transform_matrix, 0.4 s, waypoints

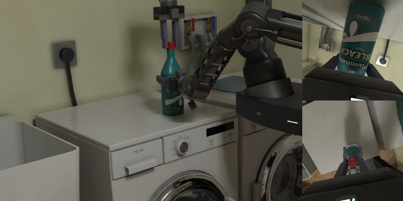R 189 -517 1123, 1 0 -100, -100 8 -1, 34. L 184 -533 993, -28 -96 0, 96 -28 0, 83. Camera 1299 981 1355, -54 -81 -23, -82 57 -5
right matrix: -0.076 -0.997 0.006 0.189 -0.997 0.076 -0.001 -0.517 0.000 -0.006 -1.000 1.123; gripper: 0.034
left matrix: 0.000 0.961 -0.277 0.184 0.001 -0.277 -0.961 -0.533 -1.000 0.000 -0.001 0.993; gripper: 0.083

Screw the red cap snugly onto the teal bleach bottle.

right matrix: -0.076 -0.997 0.006 0.189 -0.997 0.076 0.000 -0.518 -0.001 -0.006 -1.000 1.107; gripper: 0.030
left matrix: -0.001 0.961 -0.277 0.184 0.002 -0.277 -0.961 -0.533 -1.000 -0.002 -0.002 0.993; gripper: 0.078
